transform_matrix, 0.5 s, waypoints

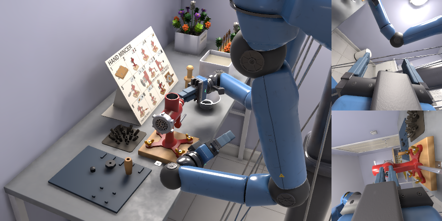R 406 -187 156, 36 93 0, 1 0 -100, 14. L 181 13 157, -35 -94 0, -49 18 85, 94. Base. Camera -43 938 901, 35 -76 -55, -90 -43 1
right matrix: 0.932 0.006 0.364 0.406 -0.364 -0.002 0.932 -0.187 0.006 -1.000 0.001 0.156; gripper: 0.014
left matrix: 0.796 -0.491 -0.353 0.181 -0.302 0.184 -0.935 0.013 0.524 0.851 -0.002 0.157; gripper: 0.094
base: 0.000 0.000 0.000

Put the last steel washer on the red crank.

right matrix: 0.932 0.006 0.362 0.405 -0.362 -0.002 0.932 -0.172 0.006 -1.000 0.000 0.156; gripper: 0.000
left matrix: 0.796 -0.491 -0.353 0.181 -0.302 0.184 -0.935 0.013 0.525 0.851 -0.002 0.157
